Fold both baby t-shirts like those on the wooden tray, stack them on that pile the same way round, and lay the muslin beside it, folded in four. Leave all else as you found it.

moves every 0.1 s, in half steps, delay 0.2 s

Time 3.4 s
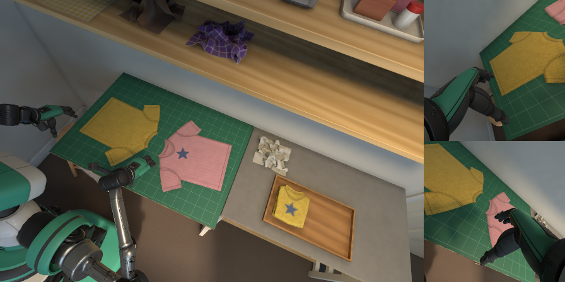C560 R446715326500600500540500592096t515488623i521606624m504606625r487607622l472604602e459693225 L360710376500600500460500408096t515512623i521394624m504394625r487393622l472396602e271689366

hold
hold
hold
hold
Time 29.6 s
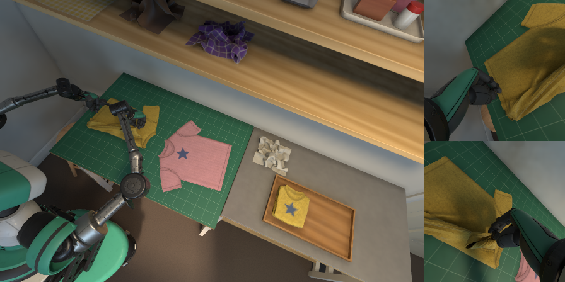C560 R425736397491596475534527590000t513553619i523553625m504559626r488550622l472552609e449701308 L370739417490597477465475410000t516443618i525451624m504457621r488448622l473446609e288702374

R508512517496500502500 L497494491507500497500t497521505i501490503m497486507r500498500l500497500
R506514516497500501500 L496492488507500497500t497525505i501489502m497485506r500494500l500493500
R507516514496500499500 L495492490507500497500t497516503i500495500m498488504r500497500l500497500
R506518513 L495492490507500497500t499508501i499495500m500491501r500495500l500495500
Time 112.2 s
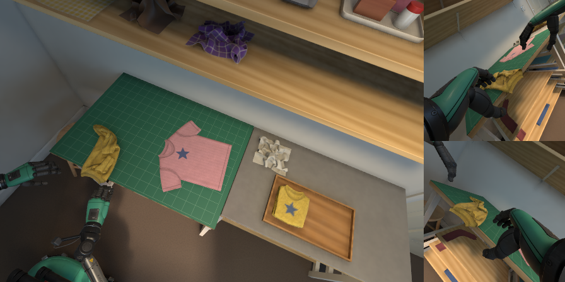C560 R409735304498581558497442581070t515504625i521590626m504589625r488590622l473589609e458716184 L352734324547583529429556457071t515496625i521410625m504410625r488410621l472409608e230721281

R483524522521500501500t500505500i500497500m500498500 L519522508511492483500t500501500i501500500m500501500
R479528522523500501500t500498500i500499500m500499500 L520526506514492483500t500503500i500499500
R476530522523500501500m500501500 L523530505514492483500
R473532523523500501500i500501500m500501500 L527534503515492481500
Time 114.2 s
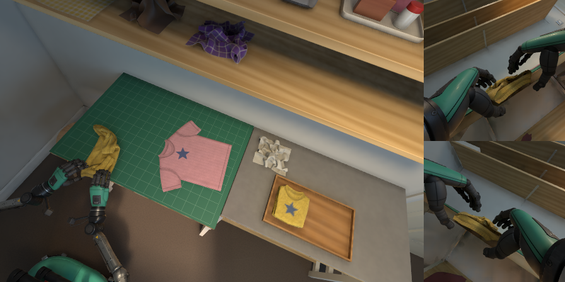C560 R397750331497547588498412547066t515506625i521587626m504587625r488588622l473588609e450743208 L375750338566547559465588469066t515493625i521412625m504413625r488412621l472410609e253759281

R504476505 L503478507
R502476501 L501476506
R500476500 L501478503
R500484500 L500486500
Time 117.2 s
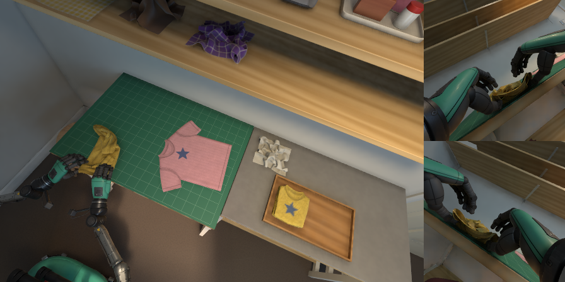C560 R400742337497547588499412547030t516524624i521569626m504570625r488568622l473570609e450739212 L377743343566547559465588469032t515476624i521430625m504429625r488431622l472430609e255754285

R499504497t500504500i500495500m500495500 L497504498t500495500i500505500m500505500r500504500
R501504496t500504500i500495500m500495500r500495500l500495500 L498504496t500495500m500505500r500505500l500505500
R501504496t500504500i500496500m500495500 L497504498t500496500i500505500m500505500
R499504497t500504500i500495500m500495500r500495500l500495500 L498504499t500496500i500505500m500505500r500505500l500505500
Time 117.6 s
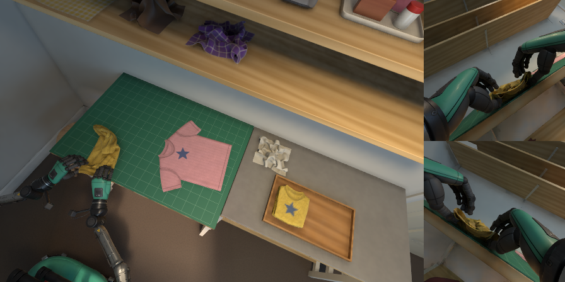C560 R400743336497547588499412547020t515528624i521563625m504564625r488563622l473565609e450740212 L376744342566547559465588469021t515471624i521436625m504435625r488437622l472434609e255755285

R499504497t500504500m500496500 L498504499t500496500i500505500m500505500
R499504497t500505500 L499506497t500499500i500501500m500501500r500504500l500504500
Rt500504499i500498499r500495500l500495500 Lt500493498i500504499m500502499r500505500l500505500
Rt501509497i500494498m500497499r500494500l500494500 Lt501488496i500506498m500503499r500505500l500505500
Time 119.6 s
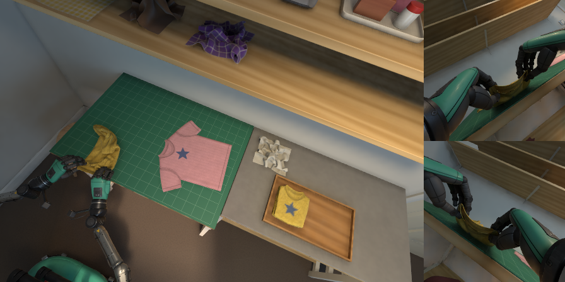C560 R400740336497549587498413549000t516539624i522554626m504554625r488548622l473550609e452736211 L376741343565549558463587467001t516460623i521444625m504445624r488448622l472447609e254751287

R502460501493498500500 L501458506498502503500
R502456501494498501500 L501456506495502504500e497452519
R502456501496498499500 L501454506495502504500
R502452501494498498500 L499450504497502505500
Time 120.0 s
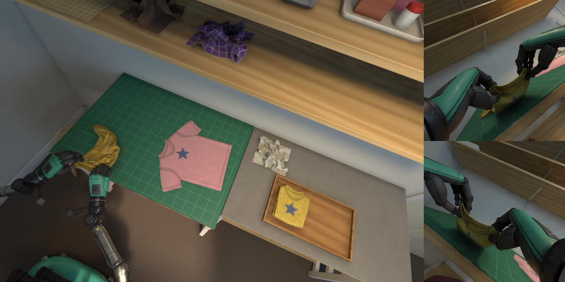C560 R401732336494553585496415553000t516539624i522554626m505554625r488548622l473550609e453730212 L376733344565552555460585466001t516460623i521444625m504445624r488448622l472447609e253744291

R503452502494498498500 L501452506497502505500
R503448502494498498500e505454503 L501448506497502505500
R503450502493498500500e502452504 L501446506497502505500
R503446502494498501500e501454503 L502446504497502505500
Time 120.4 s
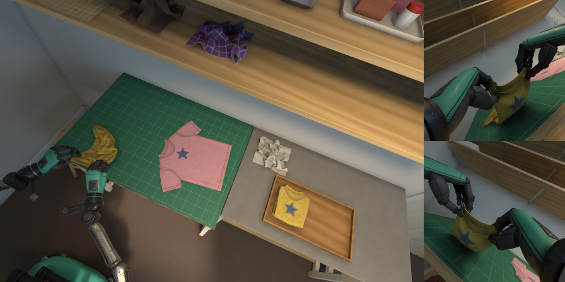C560 R401723336493556583495417556000t516539624i522554626m505554625r488548622l473550609e454722212 L376723345564556553457583464001t516460623i521444625m504445624r488448622l472447609e253734295

R503444502496498499500 L502442504495502504500
R501446503494498498500 L502444504495502504500
R502442504493498500500 L501442506497502505500e505450508
R502442504493498500500 L501442506497502505500e506448506
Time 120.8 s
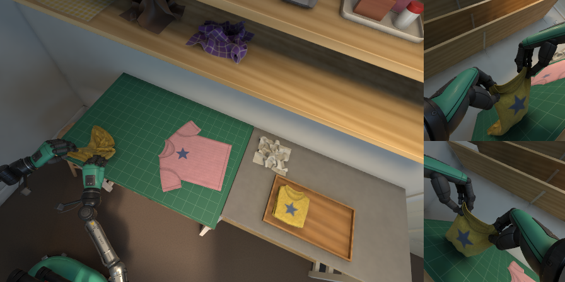C560 R402712337492559580494420559000t516539624i522554626m505554625r488548622l473550609e454713213 L377712347563560550454580463001t516460623i521444625m504445624r488448622l472447609e254724297

R503442502494500498500 L501440506497502505500
R502442501494500498500 L501440503497502505500
R502444504494498498500 L501442503497502505500
R502444504496498499500e490454501 L501442506498502503500
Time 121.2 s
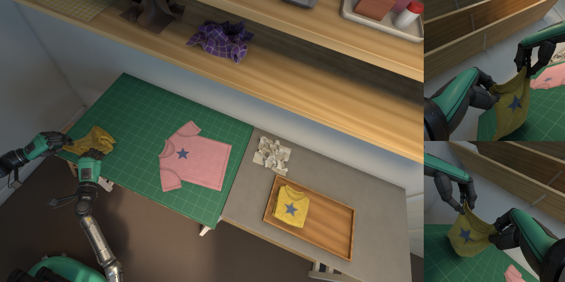C560 R402700338492563577493423563000t516539624i522554626m505554625r488548622l473550609e453703214 L377700348561563547450578461001t516460623i521444625m504445624r488448622l472447609e256714299

R502444504496498499500 L502442504498502503500
R502442501496498499500 L502440501498502503500
R502446501494500498500 L502440501497502505500
R502444501496500499500 L502440501498502503500t501490497
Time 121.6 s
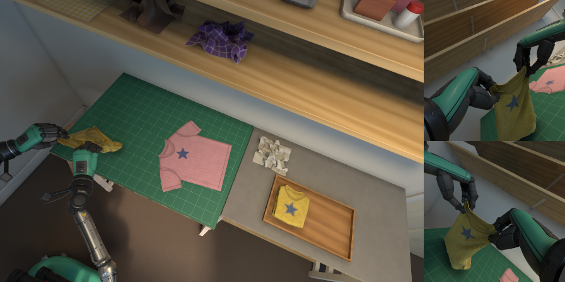C560 R403689339491566574492425566000t516539624i522554626m505554625r488548622l473550609e451694214 L378689349560566545447575460001t516460623i521444625m504445624r488448622l472447609e259706299

R502446501496498499500 L502438497499502502500r500501500
R503446499496498499500 L501440496499502502500
R501446498e483470504 L501440496498502503500t502489496i500506498m500502500e519466496
R502448497498498499500 L499446497l500501500e517468496
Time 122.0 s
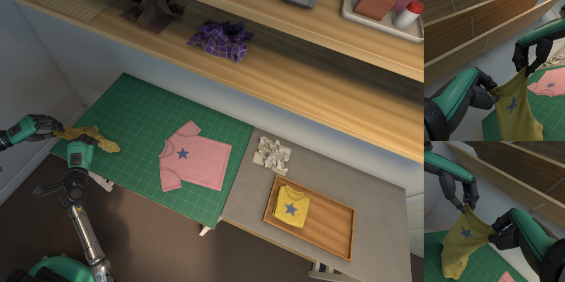C560 R403678340491570571491428569000t516539624i522554626m505554625r488548622l473550609e448687216 L378678351558569542444572459000t514461623i521445625m504445624r488448622l472447609e263700300

R504450498496498499500 L499448497499500502500r500501500e518472498
R504450498r500499500 L501446496499502502500t502489496i499506498m500502499e518476498
R503450495498500499500e492488502 L500446493e521474497
R503450492t500513495l500499500e486486510 L499446490502502501500
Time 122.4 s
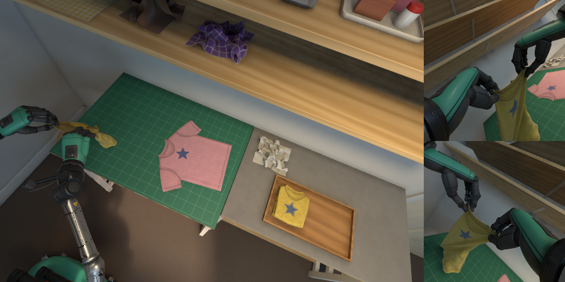C560 R403669341490572569489431571000t516539624i522554626m505553625r488548622l473550609e444682218 L378669352557572540442570457000t514460623i521446624m504446624r488449622l472447609e267694299

R505452492500500500500i498491497m500496499 L498456492501500503500m500501500r500501500l500501500
R506456494498500499500 L503470499498500503500
R507456493500500500500 L503470499t501502502i501501501m500502501r500503500l500503500e513480494
Rt500515495i499491497 Lr500499500l501499500e505486496
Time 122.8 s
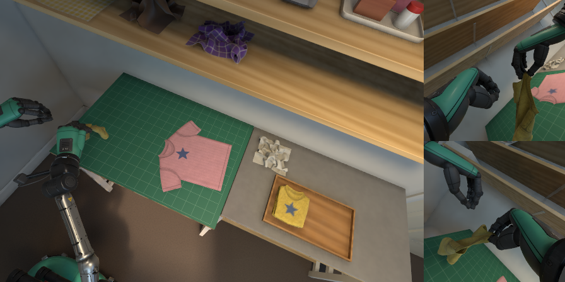C560 R403662341490574567488432573000t517538624i522554626m505552624r488547622l473550609e441679220 L378659351556573539440568458000t514456622i520448624m504447624r488450622l472448609e272689299

Lt501501502i500502501m500502501
Rt500517494i500491497m500497499 Lt501499500i500501500
Lt502492497i499505498m500502499l500499500
R500496493500500500500 L500496493t502486495i499508497m500504498
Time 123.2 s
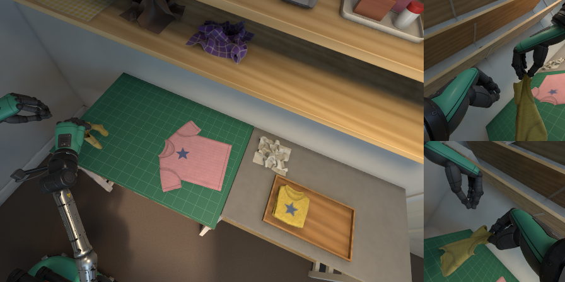C560 R403659342490575566488434574000t517536625i521552626m504550625r488547622l473549609e440678222 L379656352556574538440568457000t514459624i521448626m504449625r488450622l473448609e274687298

Ri499492497 Lt502486495i499509497m500505498
hold
Lm501504498
Rr500503500l500504500 Lt502489496i500507497
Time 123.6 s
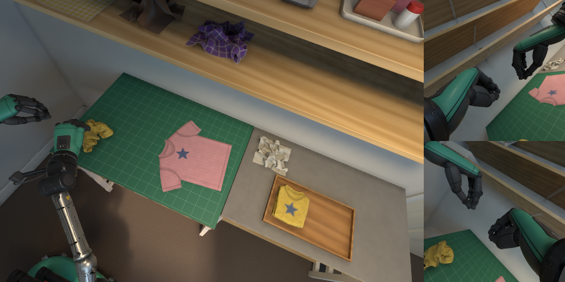C560 R403658340490575566488433574000t516543623i522552626m504549624r488547622l473549609e440678222 L379655350556573539440568458000t514456623i521448626m503450625r488449622l473447609e274687298

Lt502495498i500504498m501501499
Rt500505498i499495498m500501500 Lt501499499i500502499
Rt499500500i499498499m500501501 Lm500501500
Ri500498499
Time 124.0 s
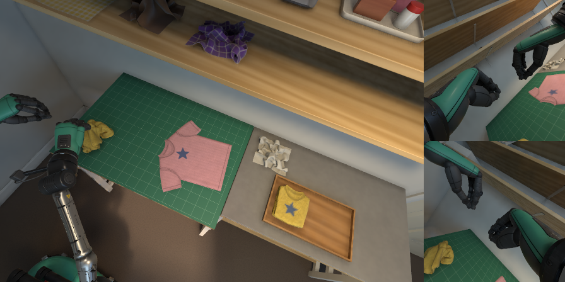C560 R403659341490575566488434574000t516543623i522552626m504549624r488549622l473552609e440678222 L379656351556573539440568458000t514456623i522449626m504450625r488449622l473447609e274687298

hold
hold
hold
hold
Ri499497499
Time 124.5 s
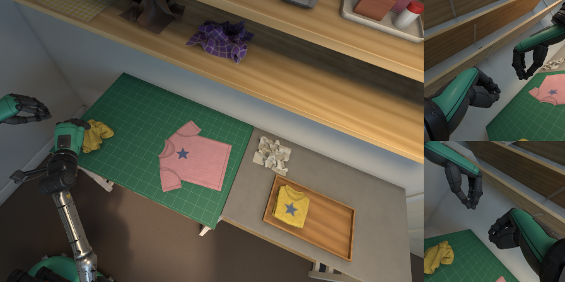C560 R403659341490575566488434574000t515541624i521552625m504550625r488550622l473553609e440678222 L379656351556573539440568458000t514458623i522449625m504450625r488449622l473447609e274687298

Rt500503499
hold
R499500497r500501500 L498500499
R502508494498502499500t500501500i500500499m500503500r500503500l499502500 L493508496498498503500t501500500i500499500m500498500r500498500l500498500
R501516491496502499500t500497500i500503500m500505500r500505500l499505500 L487516494497498505500t500504500i500496500m500495500r500495500l500495500
R502520487491502499500t500493500i500509500m500509500r500508499l500506500 L482520491496496507500t500509500i501489501m500492499r500492500l500494500
R500524486491504499500t500496500i500505500m500505500r500505500 L482524488495496508500t500505501i500495500m500495500r500495500
R501524484491504499500t500492501i500508500m500508500r500508500l500507500 L479526489495496508500t500508501i499493500m500492500r500492500l500493500
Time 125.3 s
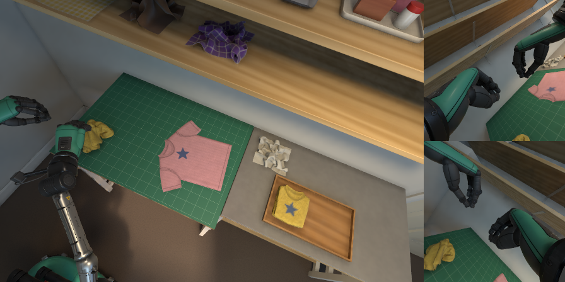C560 R403661340491576564488435575000t515540624i521554625m504553625r488554622l472556609e440679221 L377658351553575538439566456000t514460623i522446625m504447625r488446622l473444609e272687298

R500528481489504498500t500496500i500503500m500504500r500504500l500505500 L477528488493496507500t501504501i499497500m500495501r500496500
R500530481488504500500t500493500i500506500m500507500r500507500l500508500 L475530486492494509500t501506500i499494499m500492500r500493500l500492500
R500532481487504498500t500497500i500503500m500503500r500503500l500503500 L475534486492494512500t501502500i500498500m500497500r500498500l500497500
R501534479487504498500t500494500i500506500m500506500r500506500l500506500e504496486 L473534487492494512500t500506500i500494500m500494500r500494500l500494500
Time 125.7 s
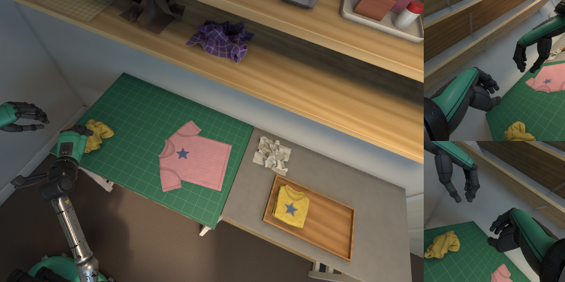C560 R403667336493581559490441580014t515532624i521561625m504561625r488562621l473564609e442679219 L372664348548580537437560451015t515468624i521438626m504439625r488438622l473437609e268688298

R501536479487504498500t500496500i500504500m500503500r500503500l500503500 L471538486491494511500t500503500i500497500m500498500r500497500l500497500
R500538478487504498500t500494500i500506500m500506500r500506500l500506500 L469538485491492511500t500507500i500494500m500494500r500493500l500494500
R501538477485504497500t500497500i500503500m500503500r500503500l500503500 L469540485490492512500t500503500i500498500m500498500r500498500l500498500e475498491
R501538477485506497500t500494500i500506500m500506500r500506500l500506500 L469540485490494512500t500506500i500494500m500494500r500494500l500494500
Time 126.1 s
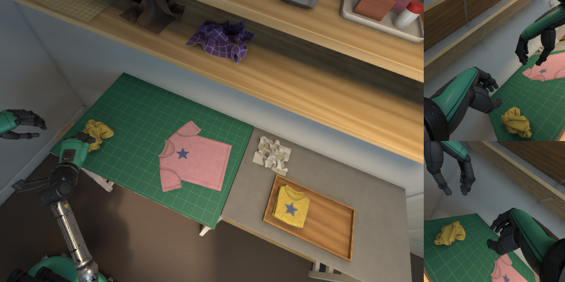C560 R404675332496586551492449586025t515527624i521567625m504567625r488568622l473570609e443679216 L366672345540585534435552444025t515473624i521433625m504433625r488433622l473431609e263690297

R501540477486506500500t500496500i500503500m500503500r500503500l500503500 L469538485490494512500t500503500i500498500m500497500r500498500l500497500
R501542477486504500500t500494500i500506500m500506500r500506500l500506500 L470542483488494511500t500507500i500493500m500493500r500493500l500493500
R503542478484504499500i500503500m500503500r500503500l500503500 L469542485488492511500t500503500i500498500m500498500r500498500l500498500
R503540478484506499500t500494500i500506500m500506500r500506500l500506500 L469540485490492512500t500506500i500493500m500494500r500493500l500494500
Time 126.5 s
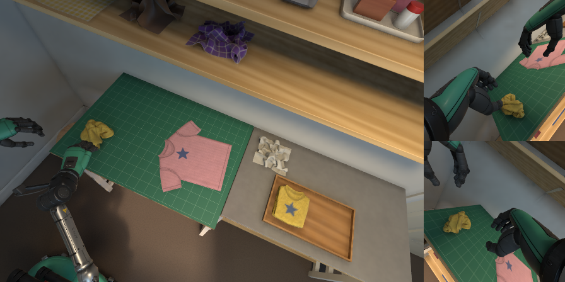C560 R404684327498591542496458591036t515521624i521573625m504573625r488573622l473575609e445680214 L359681342531590529435543438035t515478624i521428625m504428625r488428622l473425609e258691295

R501538477486506500500t500497500i500503500m500503500r500503500l500503500e502496489 L469538485490494512500t500502500i500498500m500498500r500498500l500498500
R503536478486504500500t500494500i500506500m500506500r500506500l500506500 L469538485489494510500t500507500i500493500m500493500r500493500l500494500
R501536479487504498500t500497500i500503500m500503500r500503500l500503500 L471538486489494510500t500502500i500498500m500498500r500498500l500498500
R500536481487504498500t500494500i500506500m500506500r500506500l500505500 L473536487489494510500t500507500i500493500m500493500r500493500l501496500
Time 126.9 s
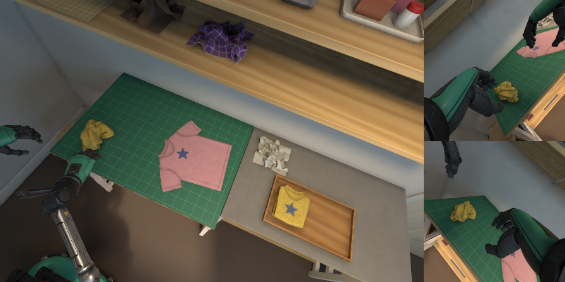C560 R405693322500595532499468595047t515516624i521578625m504578625r488579622l473581609e446681212 L352690338522595524435532431046t515483624i521423625m504423625r488422622l472420609e253693294

R500534481488504500500t500497500i500502500m500502500r500502500l500502500 L474534488489494510500t500502500i500498500m500498500r500498500l500498500
R502532482489504502500t500494500i500506500m500506500r500506500l500502500 L476532489492494509500t500507500i500493500m500493500r500493500l500495500
R502530482490504501500t500497500i500502500m500502500r500502500l500502500 L479530489493494507500t500503500i500498500m500498500r500498500
R503526485490504501500t500494500i500505500m500505500r500505500l500503500 L479526489493496507500t500506500i500494500m500494500r500494500l500494499
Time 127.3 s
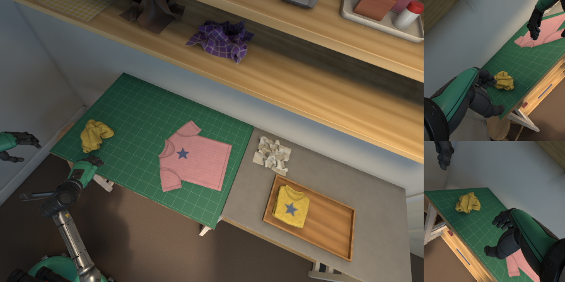C560 R405701318501597524502476597058t515510624i521583625m504583625r488584622l473586609e447681211 L346698336515597517437523426057t515489624i521417626m504417625r488416622l473416609e250695293

R502524487490504501500 L479522491492496505500
R500522488491502499500r500503500l500503499 L484522492494496506500l500497499e490500493
R499516490493502500500 L487518494494496506500e492498495
R500508493 L493508496
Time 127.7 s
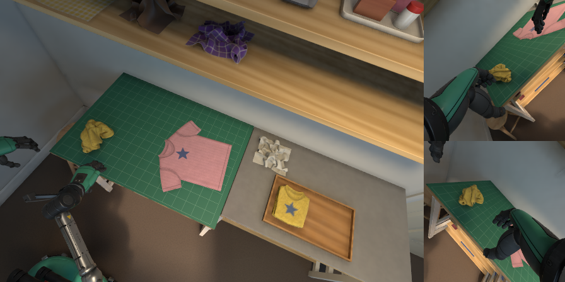C560 R405707314500599517505483599069t514505624i521588625m504588625r488589622l473589609e447683211 L342704333511599513438517423069t514495624i521411626m504411625r488411622l472409609e247697292

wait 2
R500498500 Ll500501500
hold
Ll500499500
R500496500 Ll500499500
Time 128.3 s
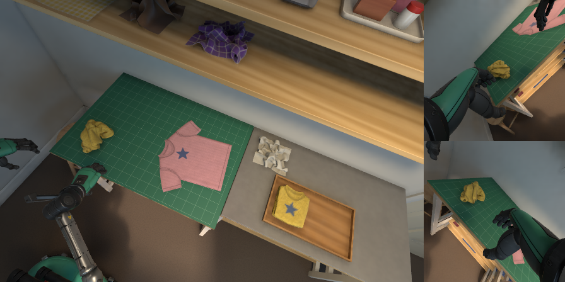C560 R406708313500599514505486599070t515504624i521589625m504589625r488589622l473589609e448683211 L340706333508599511439514422070t514495624i521411626m504411625r488410622l472410608e246696291

hold
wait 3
B503502500
B509504500
B515506500
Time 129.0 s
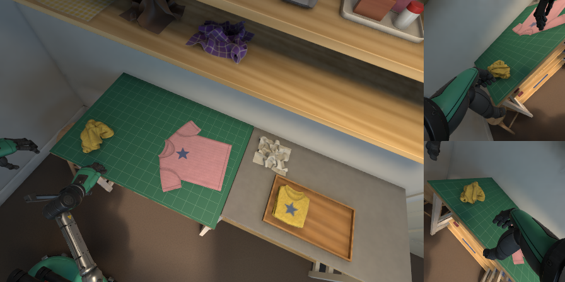C560 R406708313500599514505486599070t515504624i521589625m504589625r488589622l473589609e448683211 L340705333508599511439514422070t514495624i521411626m504411625r488410622l472409608e246696291

B519508499
B523510499
B528512499
B531513499
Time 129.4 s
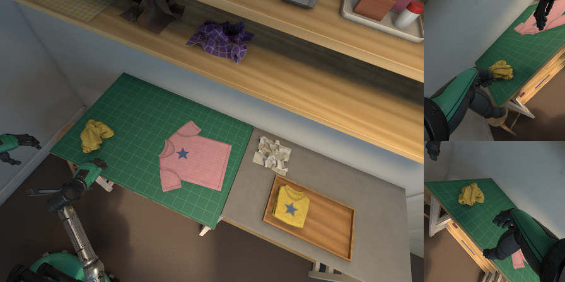C560 R406708319500599514505486599070t515504624i521589625m504589625r488589622l473589609e448683216 L341706339508599511439514422070t514495624i521411626m504411625r488410622l472409608e246696297

B533515499
B535515499
B537516499
B537516499
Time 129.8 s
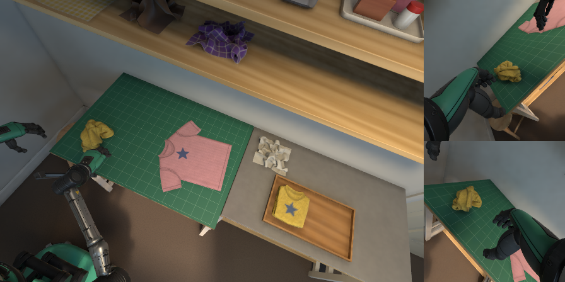C560 R406708333500599514506486599070t515504624i521589625m504589625r488589622l473589609e447683230 L341706352508599511439514422070t514495624i521411626m504411625r488410622l472409608e246696311

B535515499
B533514499
B531513499
R499498497 B528512499
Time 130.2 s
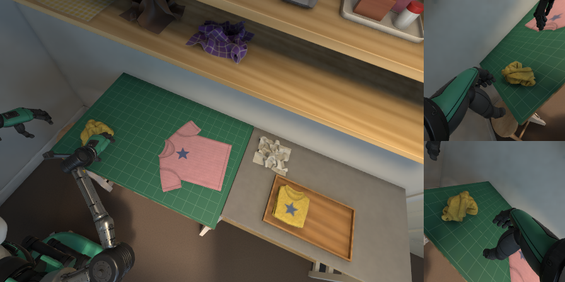C560 R406708349500599514506486599070t515504624i521589625m504589625r488589622l473589609e447683246 L341706369508599511439514422070t514495624i521411626m504411625r488410622l472409608e246696328

B523510499
B519508499
B514506500
B508504500
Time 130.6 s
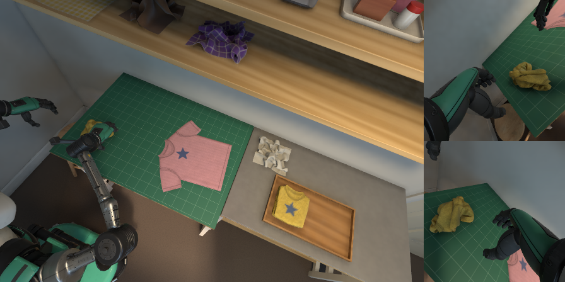C560 R406708362500599514506486599070t515504624i521589625m504589625r488589622l473589609e447683259 L341706382508599511438513422070t514495624i521411626m504411625r488410622l472409608e246696341

hold
hold
hold
hold
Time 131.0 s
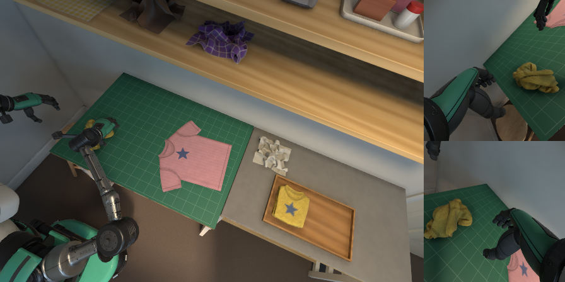C560 R406708366501599514506486599070t515504624i521589625m504589625r488589622l473589609e447683263 L341706386508599511438514422070t514495624i521411626m504411625r488410622l472409608e246696346

hold
hold
hold
R505500496 L518498498500506500500t501499500m500501500r500501500l500502501
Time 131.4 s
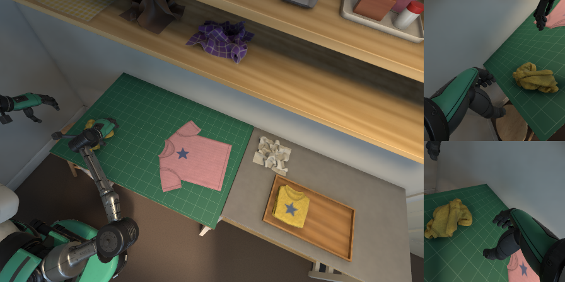C560 R406708366501599514506486599070t515504624i521589625m504589625r488589622l473589609e447683263 L341706386508599511438514423070t514495624i521411626m504411625r488410622l472409608e246696345

R512502493 L535500497499512502500t501495500i500504500m500505500r500505500l500506501
R517504492500498500500 L548502496499516502500l500506501
R518506490 L554504494499518502500t500495500i500504500m500505500r500505500l500504500
R519506489500498500500 L557506494497518501500i500504500m500503500r500503500
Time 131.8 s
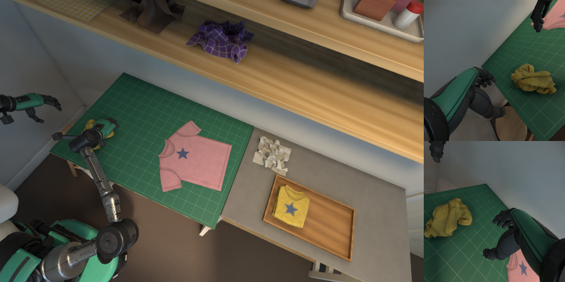C560 R407708365501599514506486599070t515504624i521589625m504589625r488589622l473589609e448683262 L345706386508599510435513425068t515494624i521411626m504412625r488411622l472411609e249696347

R522504488500498500500 L559508493497518501500t500491500i500504500
R524504489500498500500 L561510494499520502500t500499500i500501500e547494516
R525506487500496500500 L561514494498520503500t500494500i500503500m500503500e548494514
R526508486 L561518494498520503500t500503500i500501500m500501500e546500513
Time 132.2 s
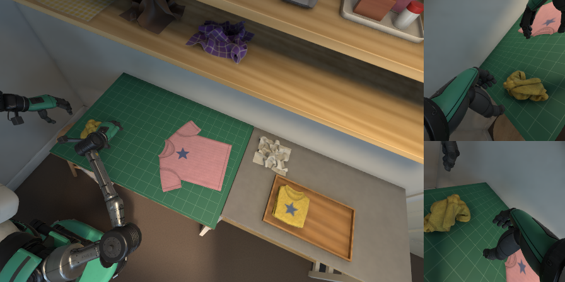C560 R412709363500599514505486599070t515504624i521589625m504589625r488589622l473589609e450686259 L357707384508599507426511434056t515488624i521417626m504417625r488416622l472415609e258695351

R529508485500498500500 L558522495498520503500e546506513
R530506486500498500500 L554524494498518503500i500499500m500499500e543508511
R529506485498498499500 L549528494498516503500e539508509
R529506485498496499500 L544528495499516502500
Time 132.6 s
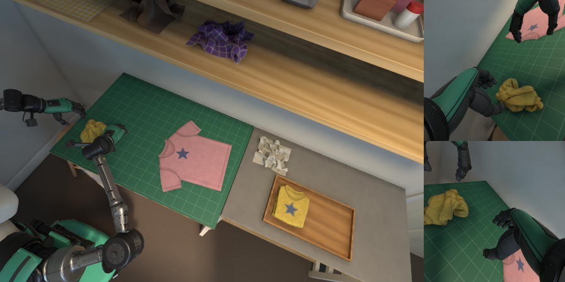C560 R417711361500599515503485599070t515504624i521589625m504589625r488589622l473589609e452689254 L370711383506600504416507446054t515487624i521419626m504419625r488417622l472415609e268695354

R527506484 L538530496499514502500
R529506485500498500500 L531536496498512503500
R529508485500498500500 L525542497497510505500
R528508487500498500500 L520550499498508503500
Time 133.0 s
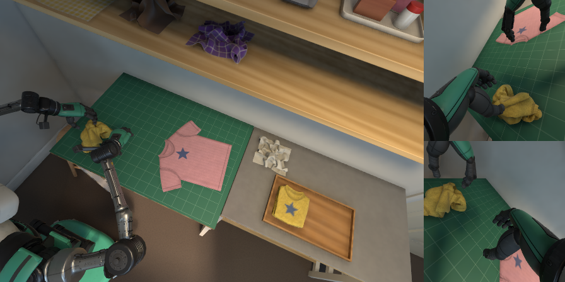C560 R423713358500599514500486599070t515504624i521589625m504589625r488589622l473589609e454692250 L379717382504600502410504456056t515488624i521418626m504418625r488417622l472415609e277697355

R525506487500498500500 L517556499499506504500
R524504489500498500500 L511556498
R522504488500498500500 L506552499e496516502
R521504490500498500500 L500546500
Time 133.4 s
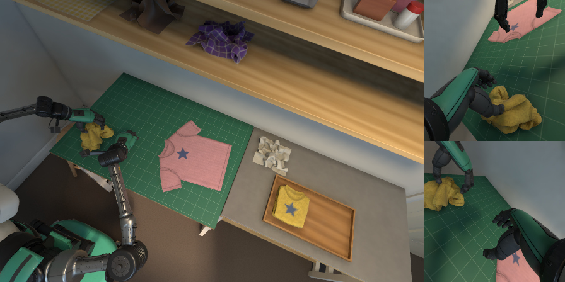C560 R429714355500599514499486599070t515504624i521589625m504589625r488589622l473589609e455695246 L384728382500600500408500462056t515488624i521418626m504418625r488417622l472415609e281701357

R518504490500498500500 L498540499
R515504491500498500500 L500536500
R514504493 L500530500
L500518500
